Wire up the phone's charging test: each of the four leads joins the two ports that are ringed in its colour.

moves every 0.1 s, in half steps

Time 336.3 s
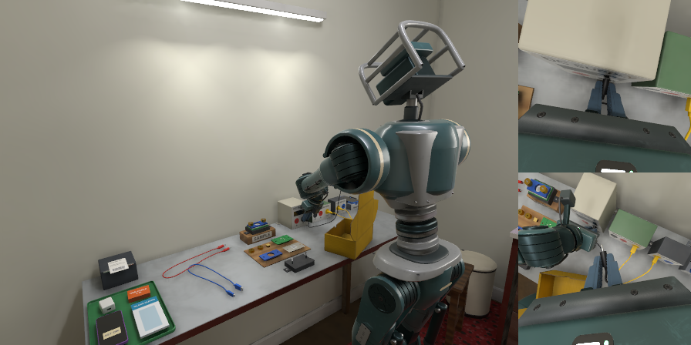C513 R585592601452587515531500595010e685544578 L551640602473588539583501556010e543569513

hold
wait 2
L500502500500500500500
hold
hold
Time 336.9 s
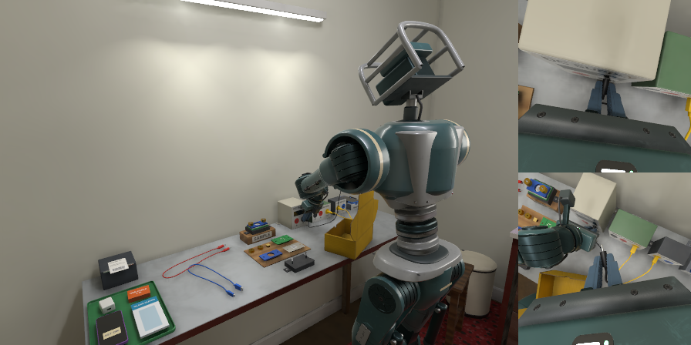C513 R585592602452587515531500595010e685544578 L551640602473588539583501556010e543569513

hold
L499502502500500500512
hold
hold
L502502501
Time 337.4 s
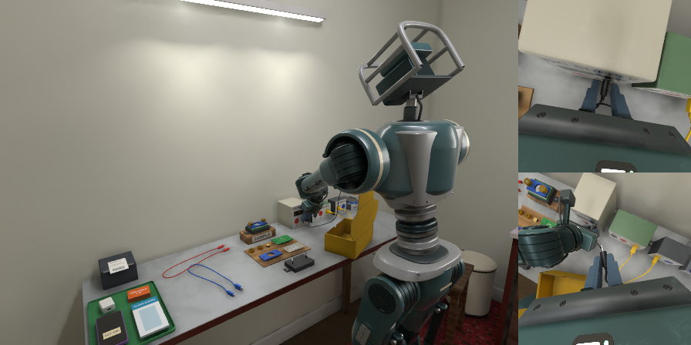C513 R585592602452587515531500595010e685544578 L551640602473588539583501556022e543569513

L502500501
L505484492500502500500
R500502500 L510464480
R493520503500510500500 L505444465502504501500
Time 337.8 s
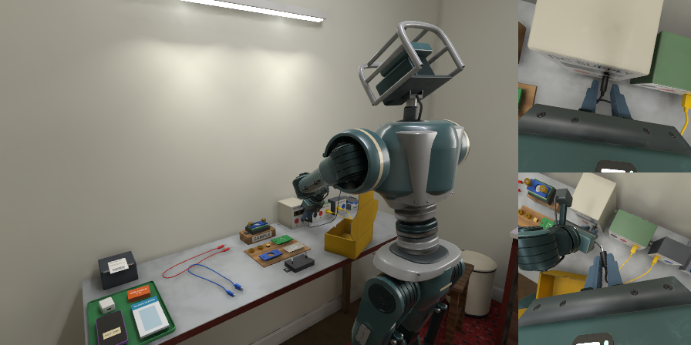C513 R585593602452587515531500595010e685544578 L552636600473588540583501555022e539568512

R487544506500522500500 L496426453502506501500
R477574511500534500500 L477416446500508500500
R469596516503544499500 L459414444500510500500
R463610517503550499500 L452416444500510500500
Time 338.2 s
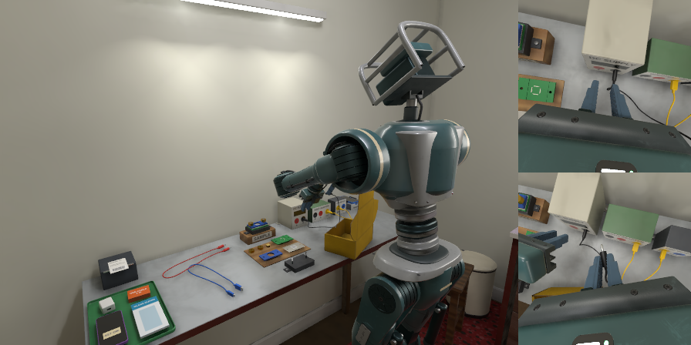C513 R580607604458587526553500585010e678551579 L548619589475587542587500550022e520564505

R461612518502552501500 L450416443500510500500
R467610515502548501500e426560490 L450414443500510500500
R477602511502540501500 L450416443500510500500
R486582508502526501500 L454420448500508500500
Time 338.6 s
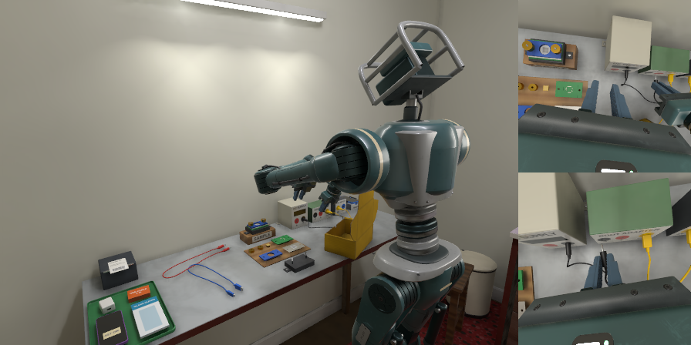C513 R573631607469587539579500561010e662564577 L538600576478587545590500543022e503556493

R494558506500514500500 L459430453500508500500
R500530504500508500500 L468446464500506500500
L478462475500504500500
R500500500 L490480486
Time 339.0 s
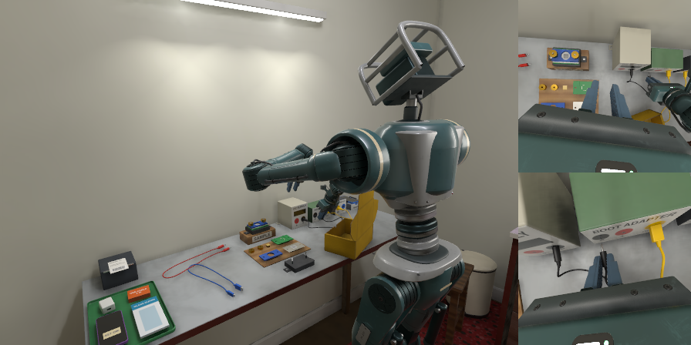C513 R572639608472587541583501555010e659569575 L531588568481586547592500539022e495550485

L495492497
hold
hold
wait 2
R501498503
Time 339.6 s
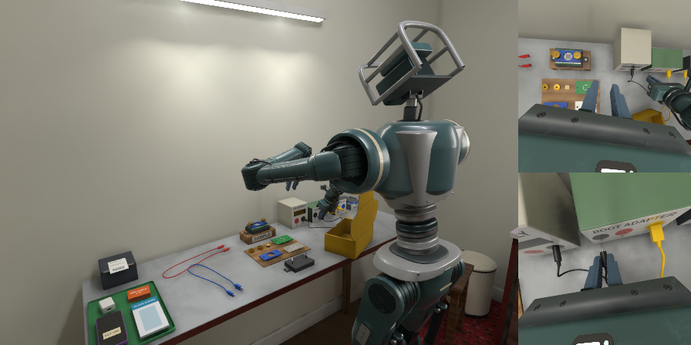C513 R572639608472587541583501555010e659569575 L530587568481586546592500539022e495549484

R497496508
R496496510501500498500
R495496508
R494498510
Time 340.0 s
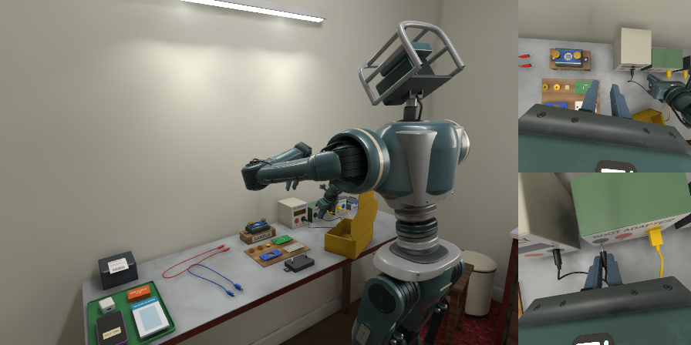C513 R572639610473587542583500555010e658568575 L530587568481587546592500539022e495549484

R494498510
R492500509
R492500509
R494500510
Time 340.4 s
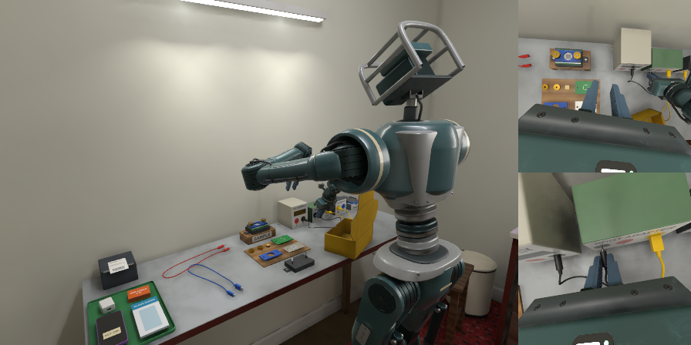C513 R570639612473587541583500555010e656568575 L530587568481586546592500539022e495549484

R493500512
R492500514
R492500514 L500502500
R489500517
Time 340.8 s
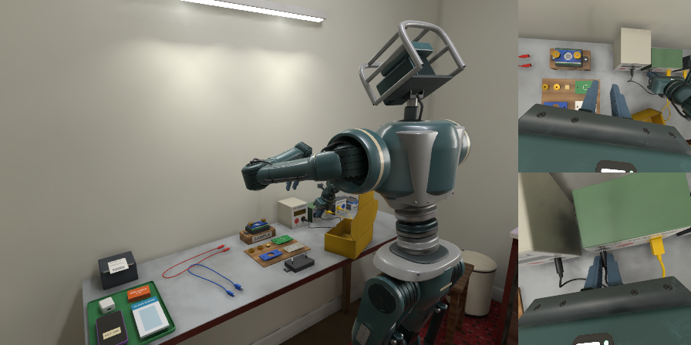C513 R570639613473587541583500555010e654568575 L531587567481586546592500539022e495550484

R487500520
R487500520
R486498522
R484498525
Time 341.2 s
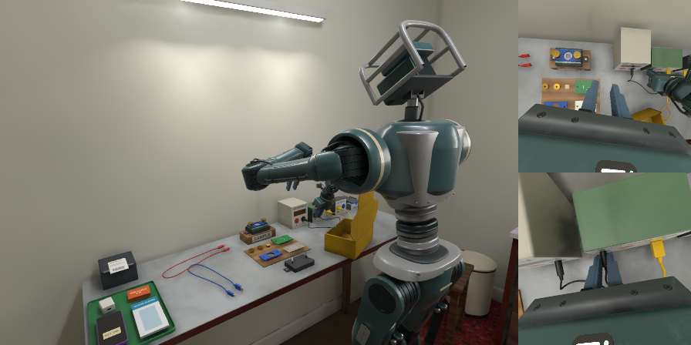C513 R569639613474588540584499555010e653568575 L531587567481586547592500539022e495550484

R482498529
R498504503500500500500
hold
hold
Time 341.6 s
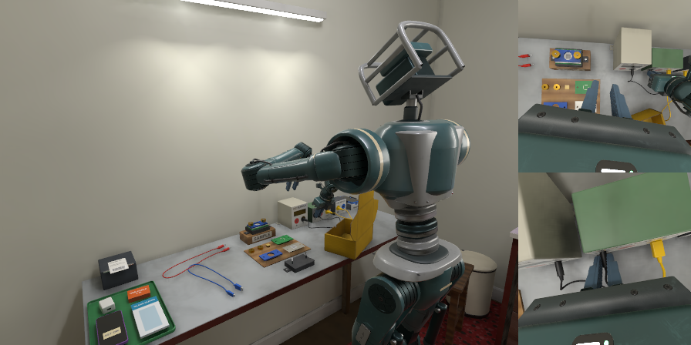C513 R569639614475589539584499555010e653568575 L530587568481587546592500539022e495550484

hold
hold
hold
R499502502500500500500
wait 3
R500500500
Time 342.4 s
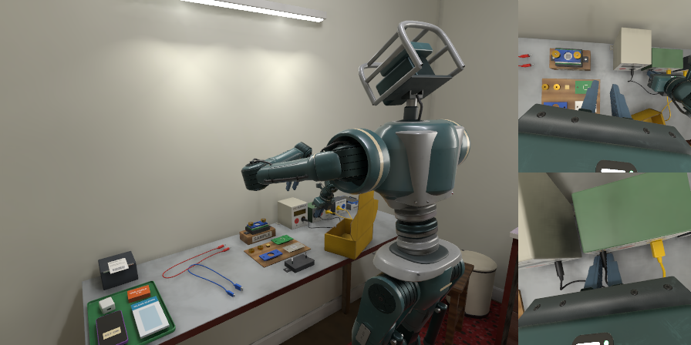C513 R569639614475589539584499555010e652568575 L530587567481586546592500539022e495550484

hold
hold
hold
R500500500500500500512
hold
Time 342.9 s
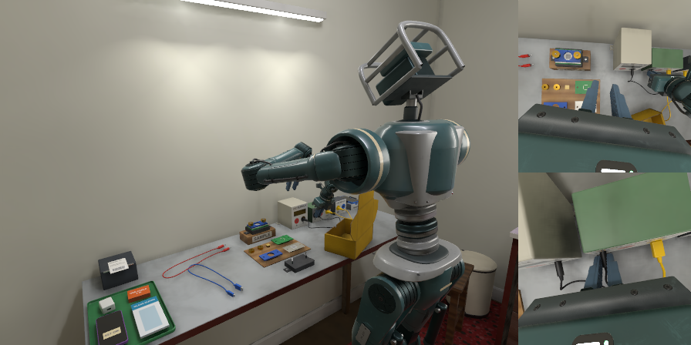C513 R569639614475589539584499555012e653568575 L530587568481586546592500539022e495550484

hold
hold
hold
R504490493
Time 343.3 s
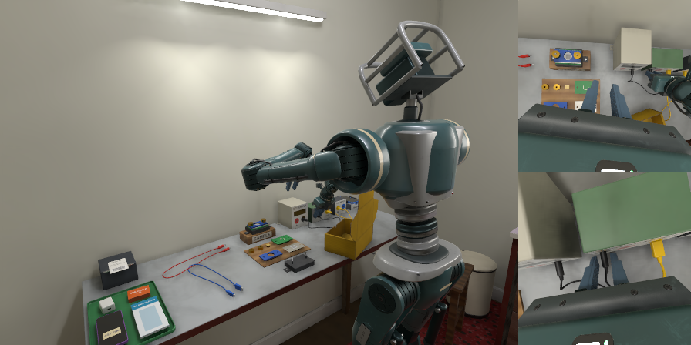C513 R569639613475589539584499555022e653568575 L530587568481587546592500539022e495550484

R509474485
R512452477502504501500
R510432469502506501500
R504416467500506500500
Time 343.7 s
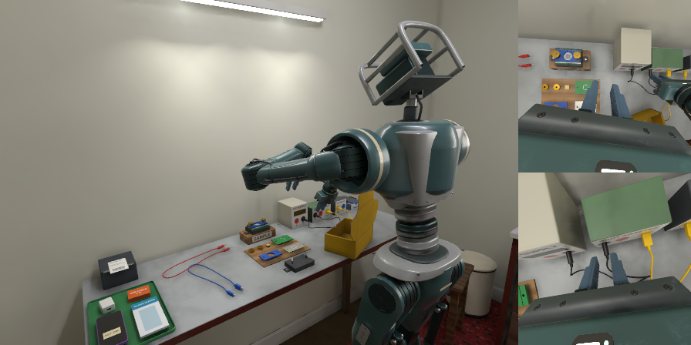C513 R571626608476588541585499552022e658565577 L530587568481586546592500539022e495550484

R496406469499508502500
R490402470499510502500
R488404474500510500500
R489408477500508500500e483460513
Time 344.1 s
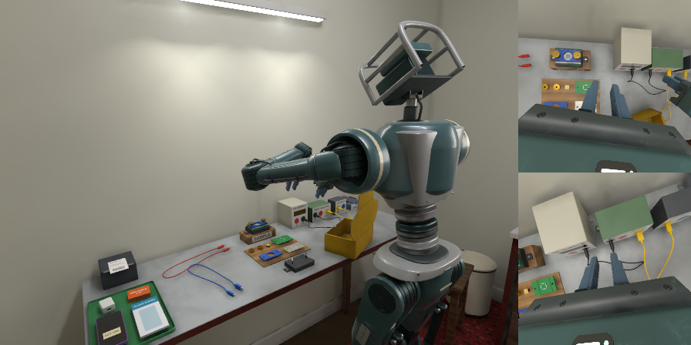C513 R570605601478588542589500546022e658558580 L530587568481587546592500539022e495550484

R490418478500508500500
R493438481
R494458487500504500500
R496476495
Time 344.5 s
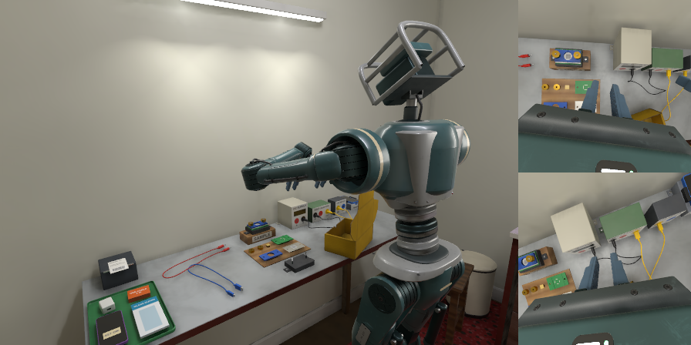C513 R568593598479588543590500543022e655552581 L530587568481587546592500539022e495550484

hold
R500500500
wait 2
B500501500
B499503498
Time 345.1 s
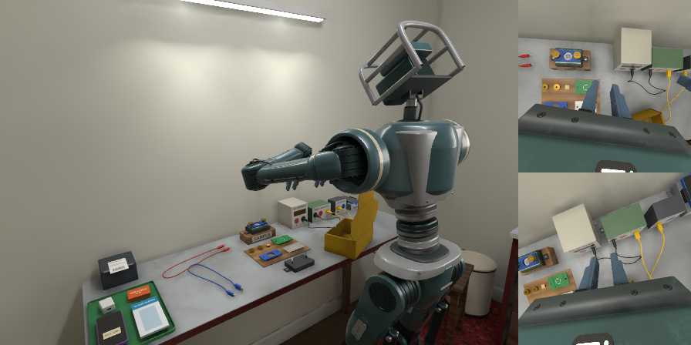C513 R568592598479588543590500543022e654551581 L530587568481587546592500539022e495550484

B498507496
B497510495
B497513493
B496516491
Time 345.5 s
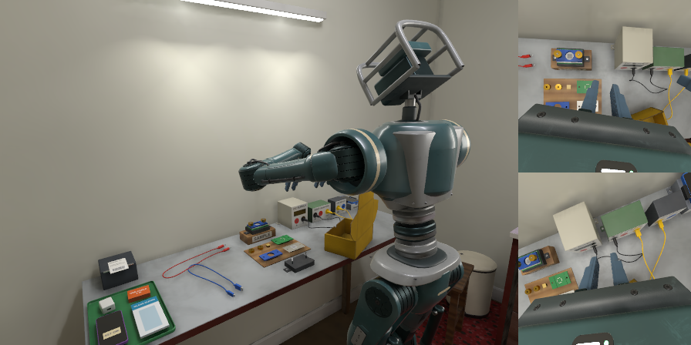C513 R567592595480588544591500542022e653551578 L529587566481586547593500537022e492550483

B495519490
B494522489
B494525487
B494527486
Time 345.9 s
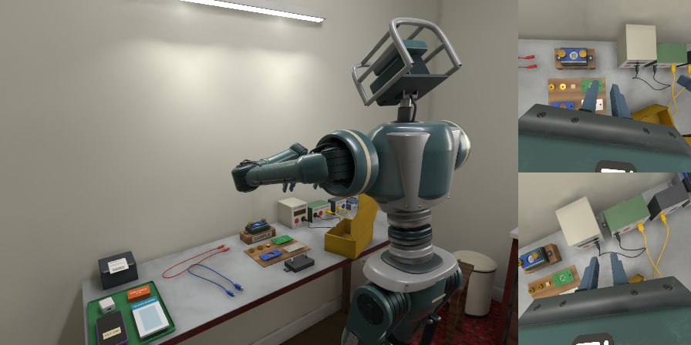C513 R565592590482588544592500538022e650551570 L526587562483586547594500534022e486550480

B493529485
B492530483
B492533482
B492534482
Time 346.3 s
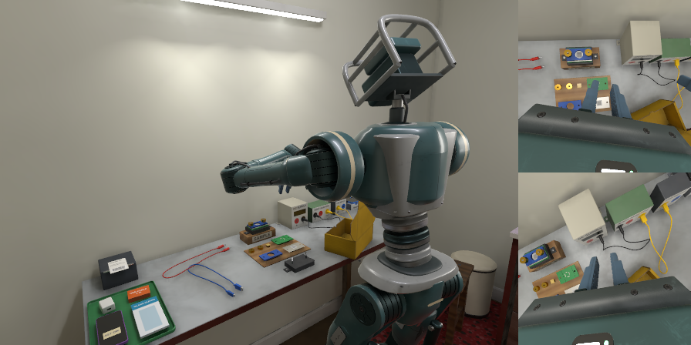C513 R562592583484588545594500534022e645551558 L521587556485586548596500529022e477550477

B491536481
B491537480
B491538480
B491538480
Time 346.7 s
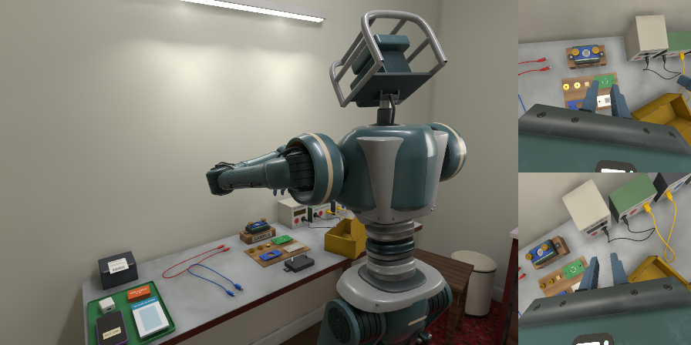C513 R557592574486588546596500528022e639551544 L515587550488586549597500523022e466550474

B490539479
B490539479
B490539479
B491539480
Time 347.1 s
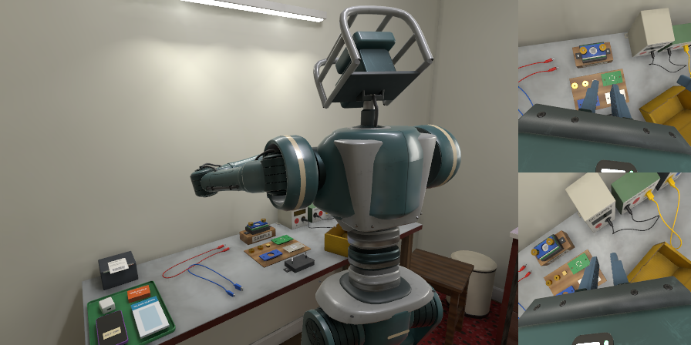C513 R551592565490588547598500522022e631551530 L508587544491586549599500517022e455550471

B491538480
B491537480
B491536480
B492534482
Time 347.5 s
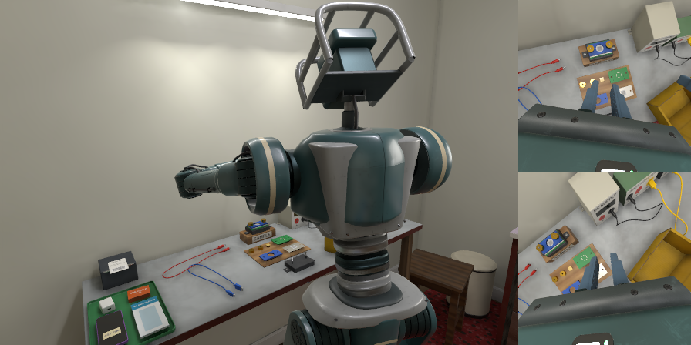C513 R545592557492588547599500516022e623551517 L500587539495586550599500511022e443550469

B492532483
B492531484
B493529484
B494526486
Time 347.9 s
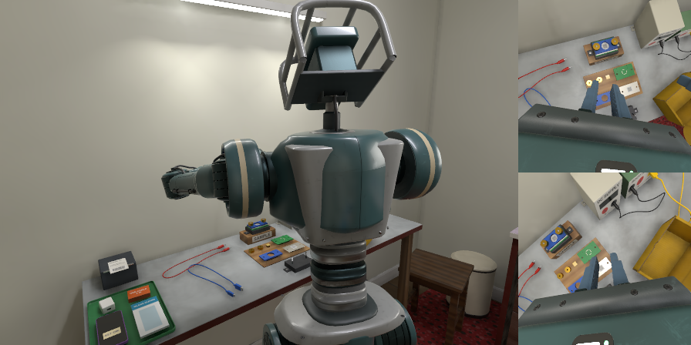C513 R540592551495588548599500511022e616551507 L494587535497586550600500506022e433550468

B494524487
B494522488
B495519490
B496516492
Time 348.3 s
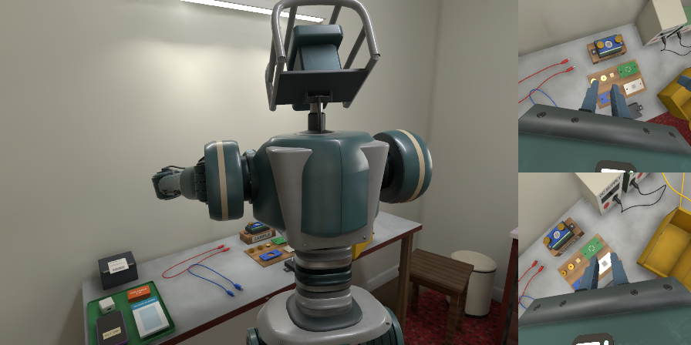C513 R536592546497588548600500507022e610551500 L490587532499586550600500502022e427550467

B497513493
B497510495
B498506497
B499503498
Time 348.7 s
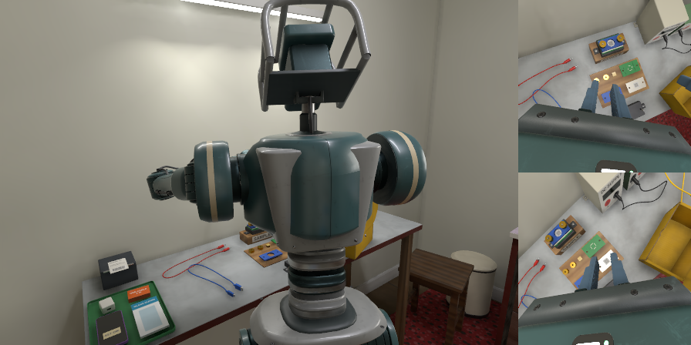C513 R534592544497588548600500506022e607551497 L487587531500586550600500501022e423550467

hold
hold
hold
hold
